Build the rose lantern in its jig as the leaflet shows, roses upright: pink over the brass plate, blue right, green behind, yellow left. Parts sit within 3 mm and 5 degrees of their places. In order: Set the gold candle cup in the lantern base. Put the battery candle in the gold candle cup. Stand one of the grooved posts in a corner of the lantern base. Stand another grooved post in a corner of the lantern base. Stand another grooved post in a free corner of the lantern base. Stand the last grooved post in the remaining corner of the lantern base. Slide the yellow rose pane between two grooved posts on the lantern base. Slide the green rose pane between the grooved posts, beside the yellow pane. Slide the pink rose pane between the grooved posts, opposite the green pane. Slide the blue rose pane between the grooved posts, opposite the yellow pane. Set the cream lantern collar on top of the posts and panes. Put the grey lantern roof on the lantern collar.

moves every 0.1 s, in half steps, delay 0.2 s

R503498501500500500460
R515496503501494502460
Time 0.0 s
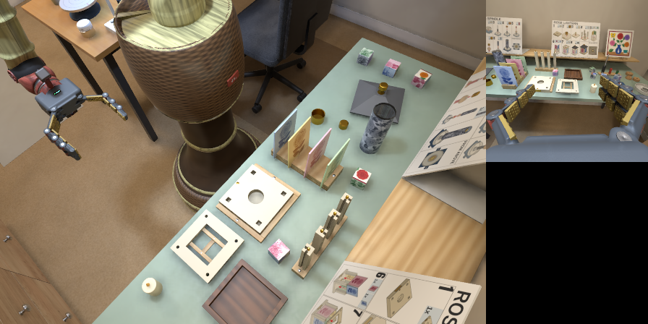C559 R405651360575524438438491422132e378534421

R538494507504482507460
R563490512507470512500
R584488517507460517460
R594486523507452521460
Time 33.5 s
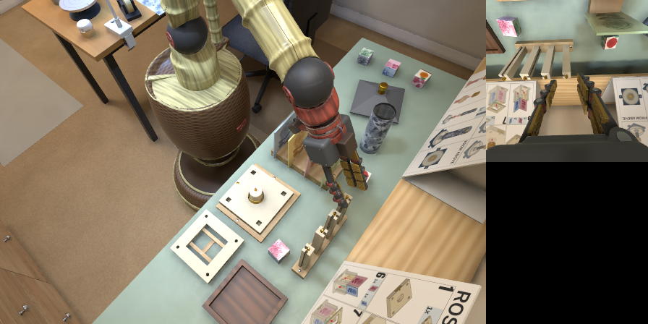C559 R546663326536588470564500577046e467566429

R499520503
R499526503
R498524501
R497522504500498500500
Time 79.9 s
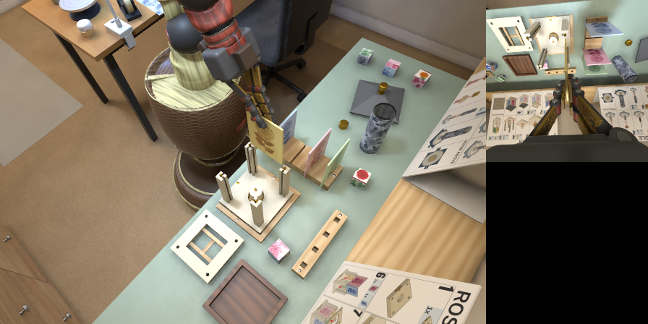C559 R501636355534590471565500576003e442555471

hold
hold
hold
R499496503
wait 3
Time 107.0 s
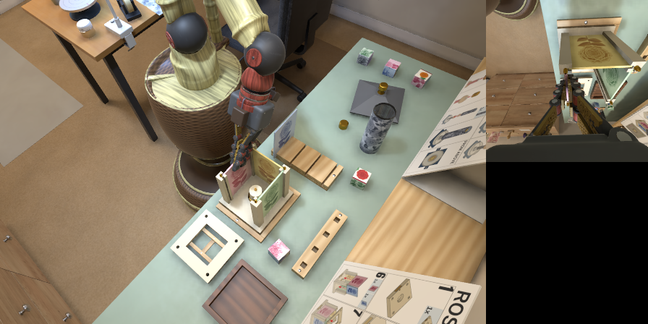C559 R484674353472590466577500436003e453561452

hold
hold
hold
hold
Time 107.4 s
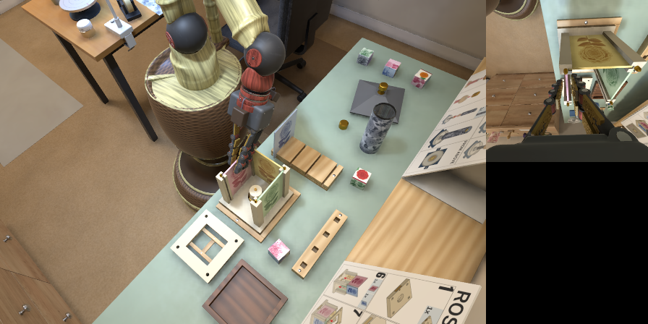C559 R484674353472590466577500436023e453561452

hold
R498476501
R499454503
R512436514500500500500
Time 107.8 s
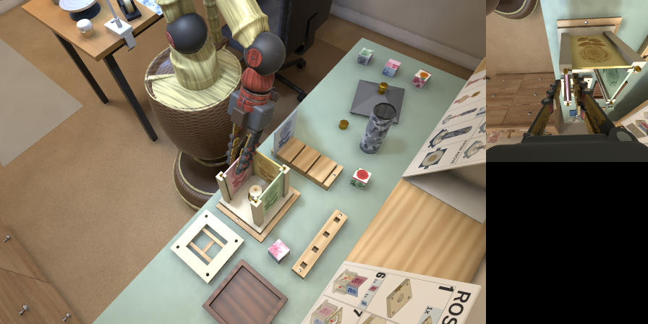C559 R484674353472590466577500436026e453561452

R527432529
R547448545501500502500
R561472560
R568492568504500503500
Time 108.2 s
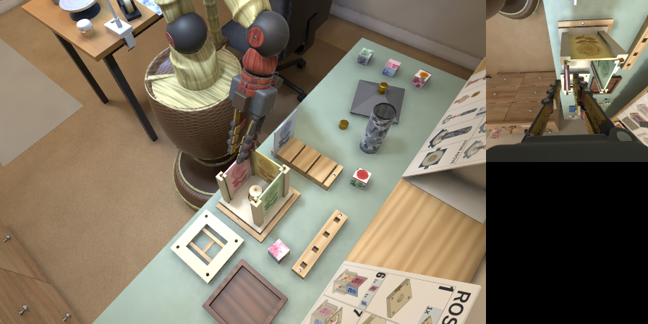C559 R487662356472590466577500436026e450559457

R568502568
R568510568503502501500
R568516568
R563524564504500500500
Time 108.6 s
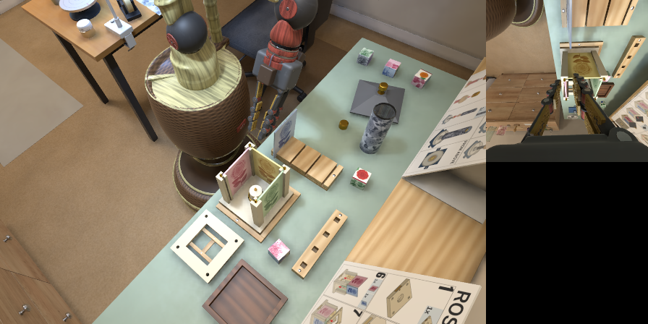C559 R501659370470589467577502436026e451558460

R554530555
R536532538
R517530520
R504518507
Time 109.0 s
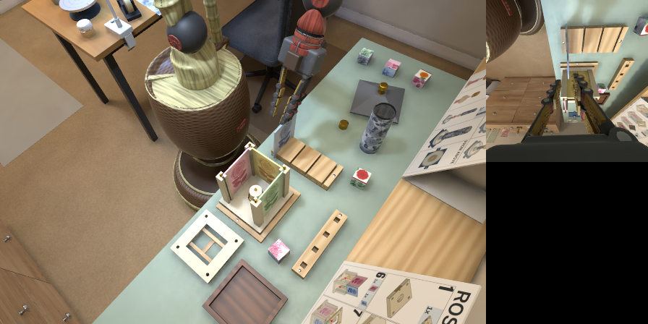C559 R515664383469589468577503436026e456559458

hold
R497498499
hold
hold
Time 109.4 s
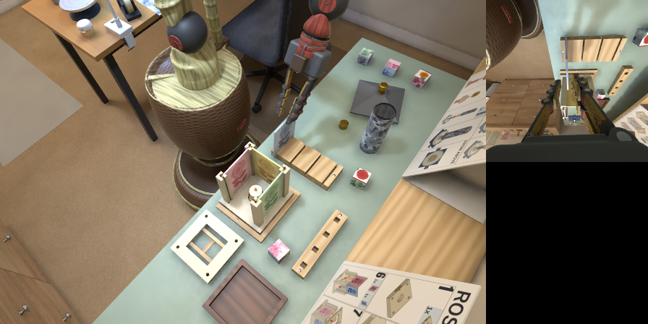C559 R517668386469590468577504436026e458560457

hold
hold
R496498497
hold
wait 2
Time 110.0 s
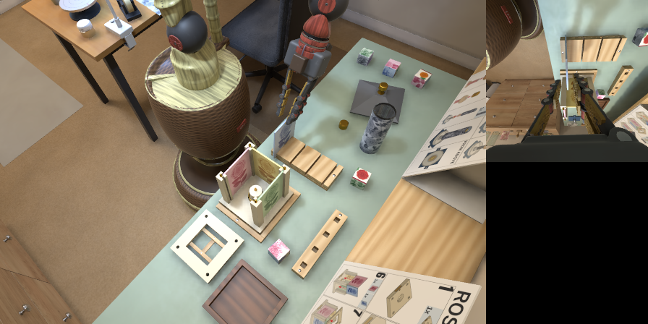C559 R517669386470590469577504436026e458560457

R496516500500500500489
R496534500
R497540499502500499500
R499534498
R498520501
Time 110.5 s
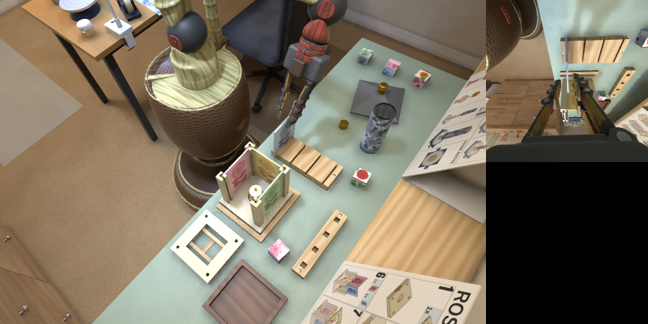C559 R517674386469590469576504436025e461561456

hold
hold
hold
R497498499
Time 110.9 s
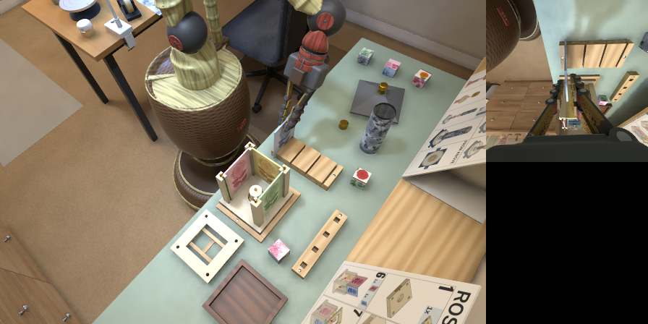C559 R517678386470590469577504436015e462562455

hold
hold
hold
R497496499500500500485
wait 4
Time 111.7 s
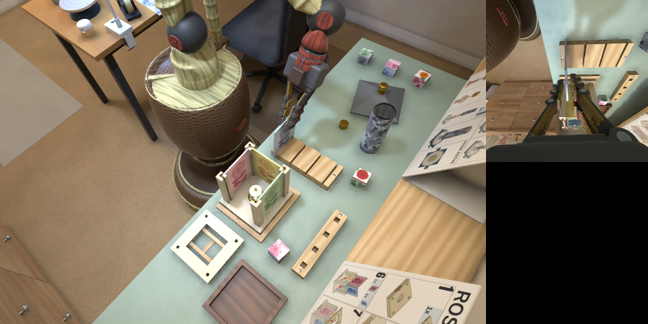C559 R517677386470590469577504436015e462562455

R496498502
hold
hold
hold
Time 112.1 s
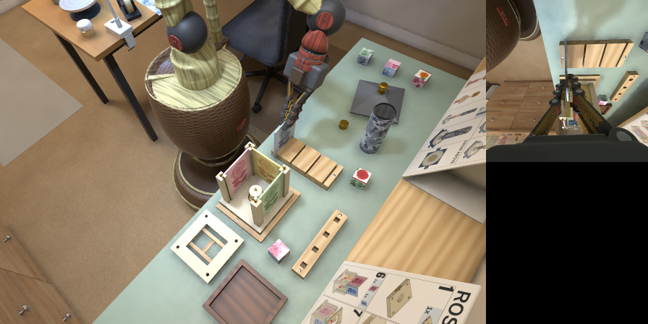C559 R517677386470590469577504436004e462562455

hold
R497486499
R497462499
R497436499500492500500
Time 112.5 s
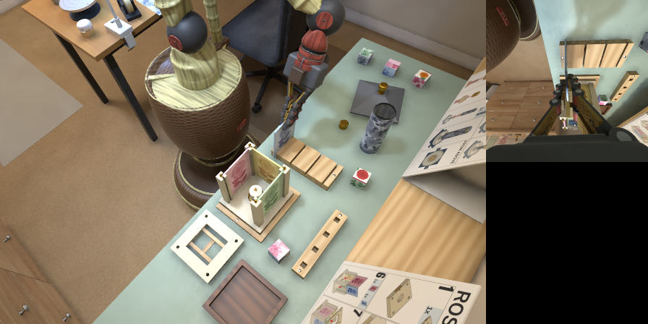C559 R517677386470590469577504436003e462562455

R496420497500478500500
R495412496500468500500
R494412492500464500500
R493416486499464498500
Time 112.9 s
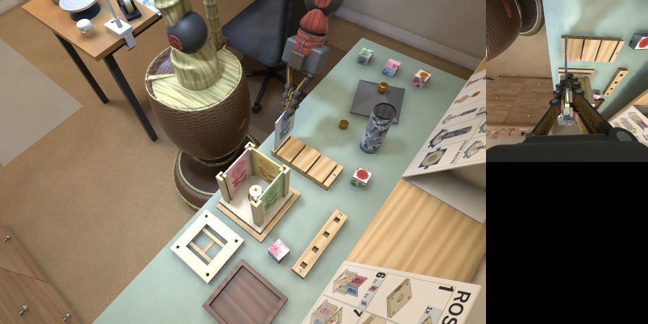C559 R517664385473590466583504444003e455559459

R490422481497464499500
R485426476498462501500
R480430470500462500500
R475436466500464500500
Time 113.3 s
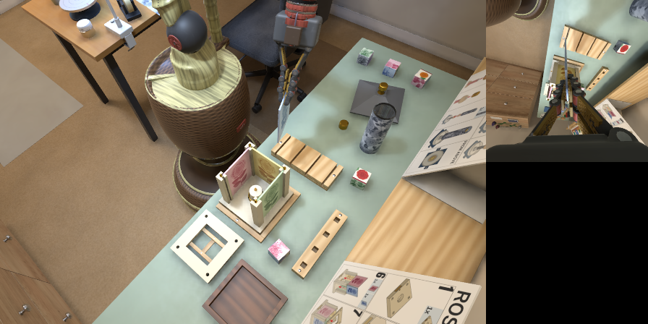C559 R515647382485590460595503469003e444556466

R472442460497464499500
R469450455497464499500
R465458451498464501500
R463464447498462501500
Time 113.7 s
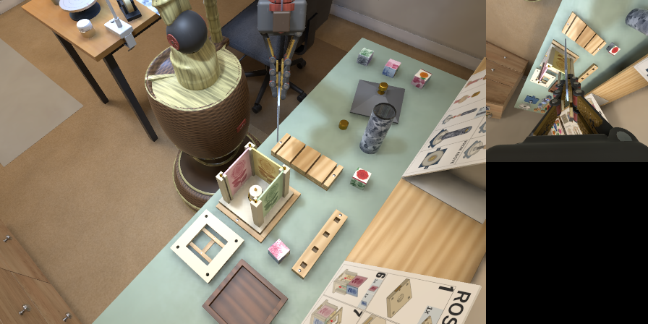C559 R510634374497590457600502497003e436556473

R462470445500462500500
R461478444500464500500
R460484442497464499500
R458490441497462499500
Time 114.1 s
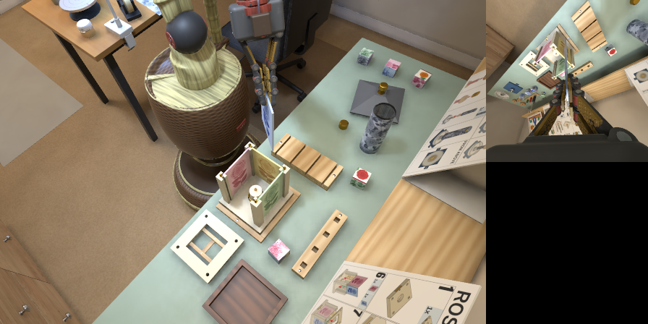C559 R503627363510590458597501525003e436555477

R455496440498462501500
R456502437498464501500
R455510436498464501500
R456518437500464500500
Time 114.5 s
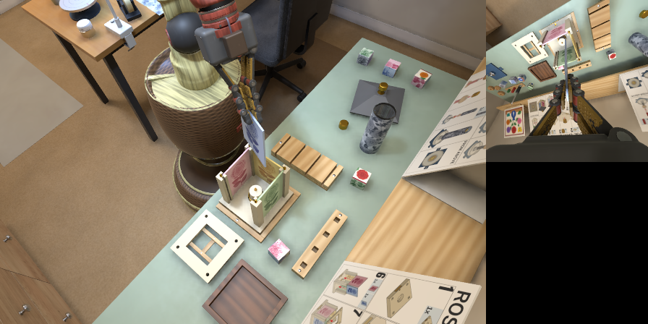C559 R494626350522590462586500551003e440554473

R458526441500464500500
R467532454498470501500
R480534475498480501500
R492524493498490501500
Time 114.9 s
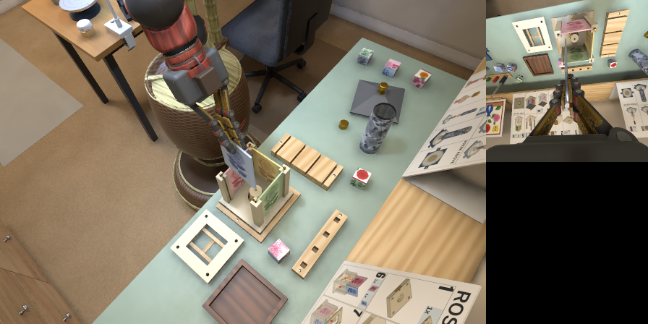C559 R486631336532590470570499572003e444555460

R497508504
hold
hold
hold
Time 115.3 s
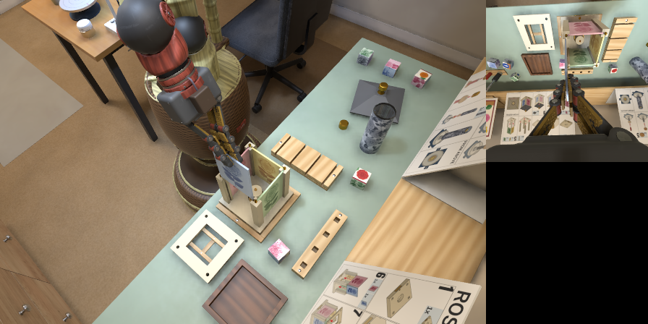C559 R484636333533590472565500576003e445556455

hold
hold
R501496506
hold
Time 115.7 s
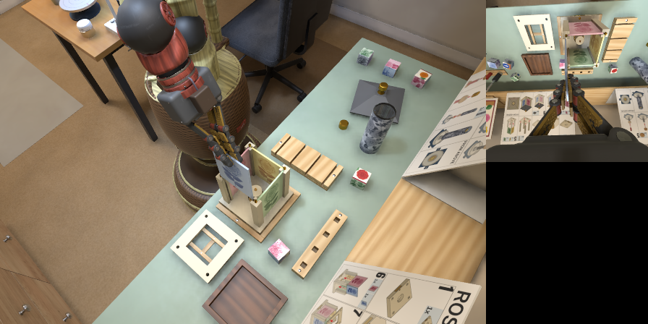C559 R484636333533590472565500576003e445556455

hold
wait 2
R501500502
R501506502
R501508502
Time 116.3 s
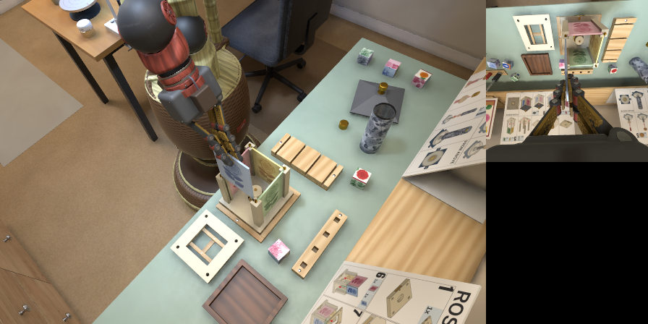C559 R484636334533590472565500576003e445556455

R500508504
R500506504
R499506503
R499506503
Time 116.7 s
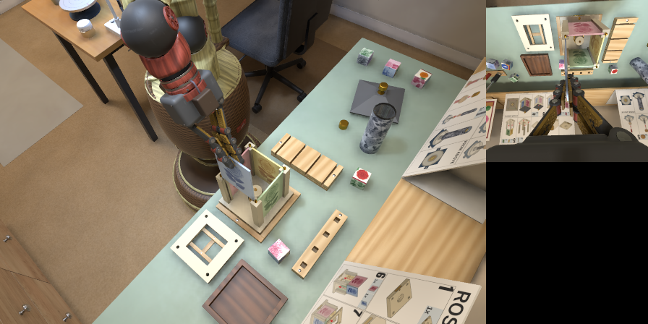C559 R485638334533590472565500576003e445556454

R499506503
R497502504
hold
hold
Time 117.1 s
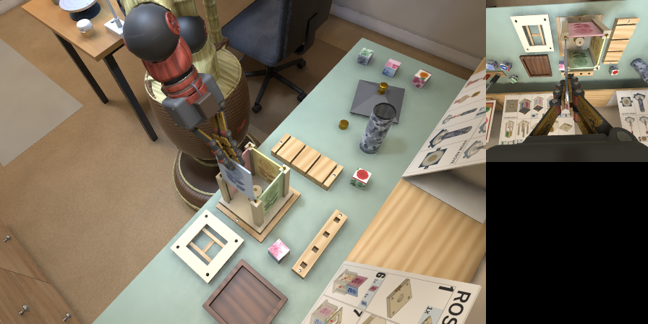C559 R485640334533590472565500576003e445556454

hold
R501514502
R501534502
R499550503
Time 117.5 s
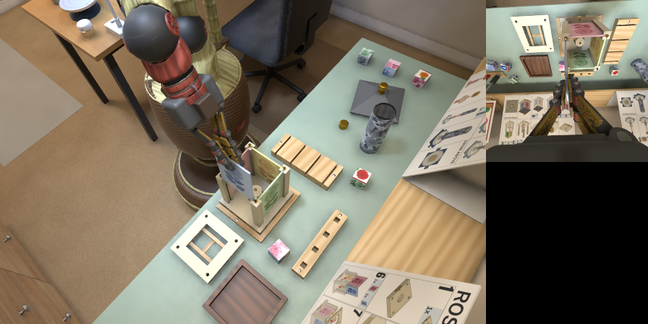C559 R484641334533590472565500576003e445556454

R497552504
R497552504
R500554504
R500554504
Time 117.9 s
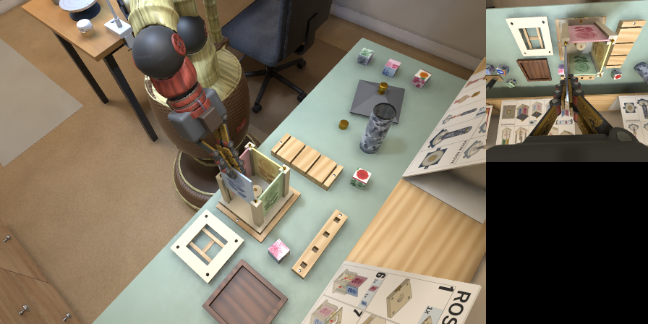C559 R484651334533590472564500576003e445557452

R499554503
R499554503
R499552503
R499540503
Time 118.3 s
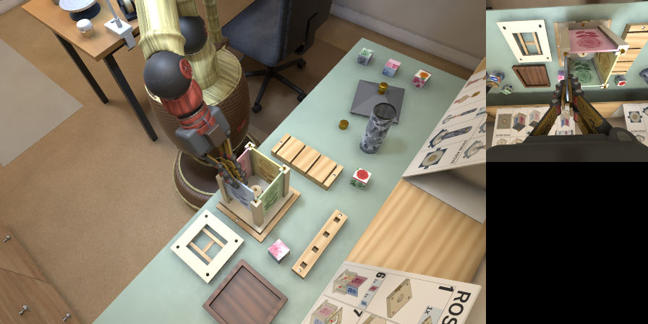C559 R485663334533590472565500576003e446559448

R498530505
R498514505
hold
hold
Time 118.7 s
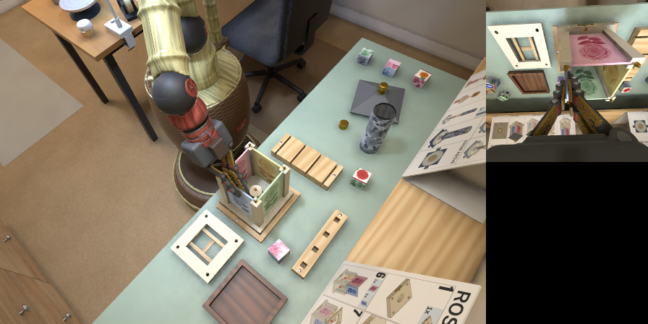C559 R484673334533590472565500576003e447561444

R501498502500498500510
R501498502500498500509
R499498503
R499498503
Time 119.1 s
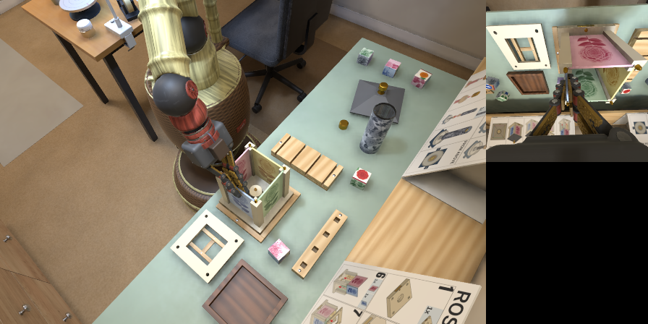C559 R485674334533590472564500577003e447561444

hold
hold
hold
hold
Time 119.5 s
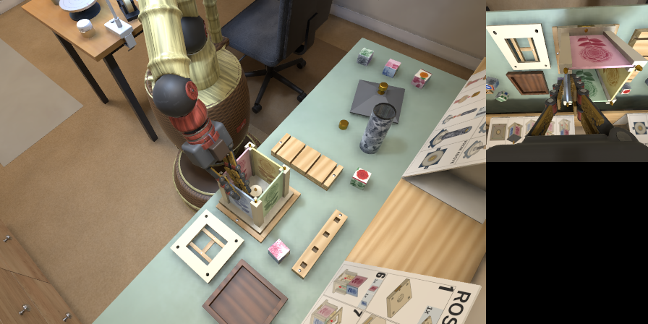C559 R485674334533590472564500577015e447561443

R499472503500500500529
R498446501
R485426490502500504500
R470428473506500508500
R449462450510500511500
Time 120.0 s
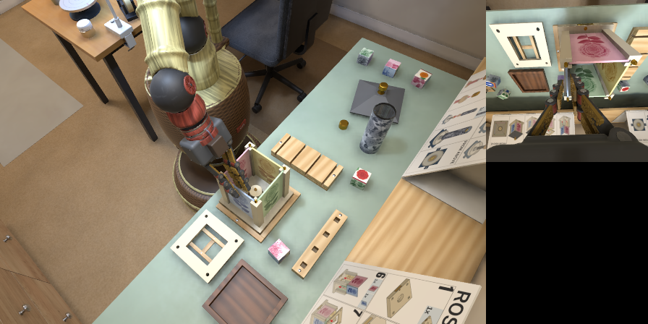C559 R484669334533590472564500577015e446560446

R433508434511500512500
R430542431511502512500
R433556434511502512500
R438564442511500512500
